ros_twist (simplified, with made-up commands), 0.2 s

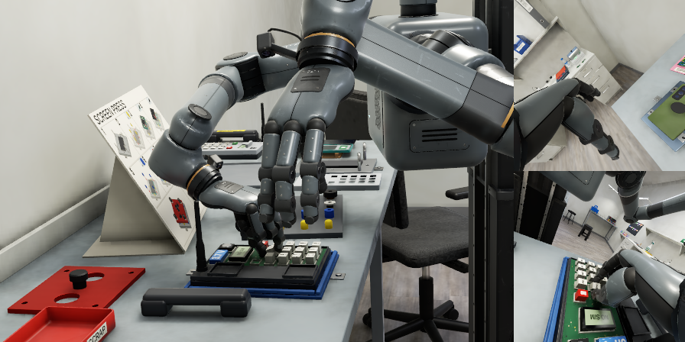R 332 148 42, -32 7 -94, -78 55 30, 2, tips 16 34 124, 25 61 125, 6 44 69, -13 41 62. L 283 598 248, -1 2 -100, -39 -92 -1, 96, tips 17 13 122, 29 -106 123, 6 -107 125, -18 -107 121. Base. Camera 297 1381 460, 4 -97 -23, -100 -2 -6

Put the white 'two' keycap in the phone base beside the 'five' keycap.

right_twist: {linear: {x: 0.006, y: -0.003, z: 0.001}, angular: {x: 0.00, y: 0.00, z: 0.00}}
right_gripper: {position: 0.005}
right_thumb: {thumb_x: 0.000, thumb_y: -0.016, thumb_z: 0.001}
right_index: {index_x: 0.000, index_y: 0.010, index_z: 0.002}
right_middle: {middle_x: 0.000, middle_y: 0.000, middle_z: 0.000}
right_ring: {ring_x: 0.000, ring_y: 0.000, ring_z: 0.000}
left_twist: {linear: {x: 0.000, y: 0.000, z: 0.000}, angular: {x: 0.00, y: 0.00, z: 0.00}}
left_gripper: {position: 0.096}
left_thumb: {thumb_x: 0.000, thumb_y: 0.000, thumb_z: 0.000}
left_index: {index_x: 0.000, index_y: 0.000, index_z: 0.000}
left_middle: {middle_x: 0.000, middle_y: 0.000, middle_z: 0.000}
left_ring: {ring_x: 0.000, ring_y: 0.000, ring_z: 0.000}
cmd_vel: {linear: {x: 0.000, y: 0.000}, angular: {z: 0.00}}
